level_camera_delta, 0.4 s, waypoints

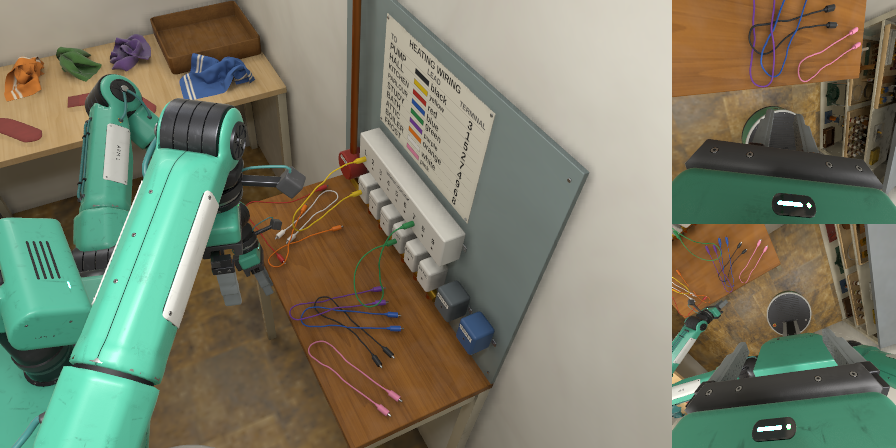R -143 576 456, 0 100 0, 16 0 -99, 110. L -182 1168 836, 37 86 -35, 13 -42 -90, 30. Base. Camera 2110, 0 74 67, 100 1 0

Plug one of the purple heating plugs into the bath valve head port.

R500500500500500500500 L513516500515503505500 B500500500
